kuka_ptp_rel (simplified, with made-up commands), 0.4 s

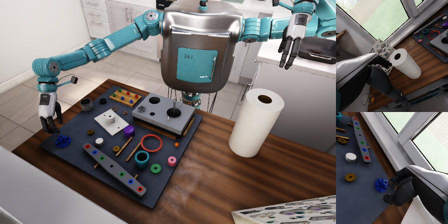R joints 65 53 -30 58 65 -70 -17, 610 -513 80, 0 0 -100, 99 12 0, 30, tips 15 24 124, 23 69 125, 6 69 125. L joints 141 74 -87 125 101 -92 45, 380 289 331, 0 0 -100, -99 17 0, 96, tips 15 12 123, 21 -106 124, 4 -106 125. Torso joints 305. Base. Camera 1066 -28 650, -72 -9 -68, -14 99 2

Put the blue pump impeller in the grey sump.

R: PTP_REL {A1 1.68, A2 -1.21, A3 -0.53, A4 -1.46, A5 -0.83, A6 -0.38, A7 -0.13}
R: GRIP(29.5)
L: PTP_REL {A1 -0.04, A2 0.03, A3 -0.03, A4 -0.05, A5 -0.03, A6 0.04, A7 -0.08}
